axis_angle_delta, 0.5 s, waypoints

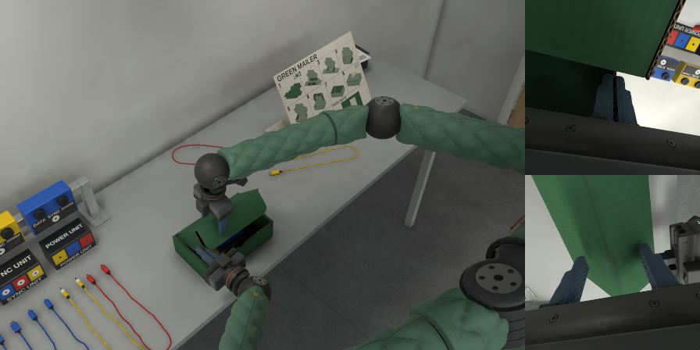R 775 384 176, 8 0 -100, -100 2 -8, 65. L 762 444 111, 100 5 -4, -5 100 -5, 2. Base. Camera -3 925 1296, 52 -48 -71, -68 -73 0

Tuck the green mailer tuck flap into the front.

right position: 0.1 -0.1 -0.2; rotation: 0.06 -0.95 0.31 0.3; gripper: 6.5
left position: 0.0 0.0 0.1; rotation: -0.28 -0.95 0.15 0.3; gripper: 0.0
base: 0.0 0.0 0.0
